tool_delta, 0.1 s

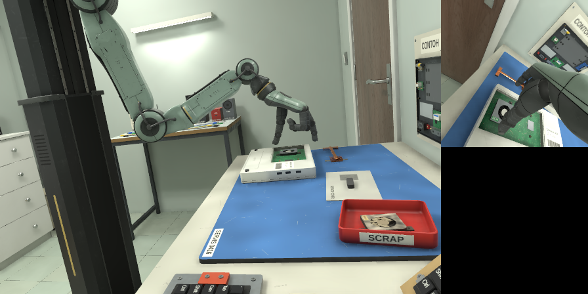R 215 200 1001, 2 100 0, 96 -1 -29, 73, tips 20 -9 148, 20 115 150, 8 53 90, -13 48 80. Base. Camera 273, -3 19 98, 99 14 0

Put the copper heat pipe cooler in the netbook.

R492551501499500503487t500510501i500491500m500500500r500499500 B500500500
